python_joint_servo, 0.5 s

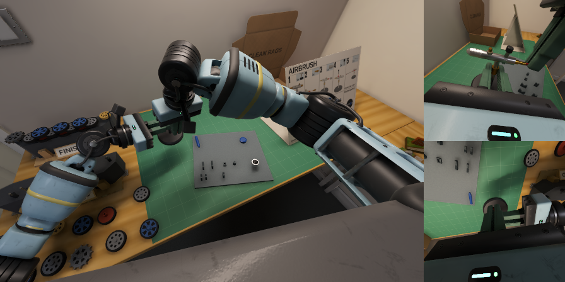R joints 98 12 -67 94 -112 97 52, 513 22 1000, 19 19 -96, -39 91 10, 3. L joints 56 28 -35 98 -94 42 -51, 577 50 970, 42 -88 -21, -91 -39 -15, 13. Torso joints 438. Base. Head -11 50. Camera 172 -15 1344, 62 -13 -77, -20 -98 0
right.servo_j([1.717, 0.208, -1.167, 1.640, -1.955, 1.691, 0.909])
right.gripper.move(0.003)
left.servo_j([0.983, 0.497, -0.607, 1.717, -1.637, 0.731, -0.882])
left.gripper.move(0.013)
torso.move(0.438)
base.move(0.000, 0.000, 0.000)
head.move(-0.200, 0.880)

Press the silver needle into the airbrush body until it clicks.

right.servo_j([1.707, 0.226, -1.168, 1.682, -1.969, 1.687, 0.934])
right.gripper.move(0.000)
left.servo_j([0.979, 0.498, -0.607, 1.726, -1.627, 0.733, -0.886])
left.gripper.move(0.000)
head.move(-0.199, 0.879)
